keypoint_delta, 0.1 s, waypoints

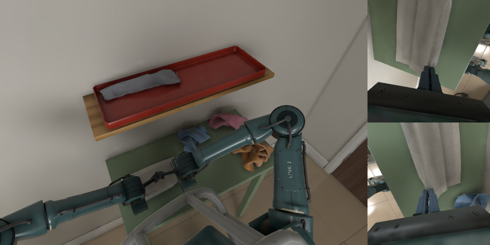R -22 766 390, -13 96 26, -43 -29 85, 4. L -176 767 312, -13 96 26, 42 29 -86, 3. Base. Camera 836, -1 75 67, 100 1 0

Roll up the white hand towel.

R513539473506501487510506480 L514538472510504481506505490 B500500500
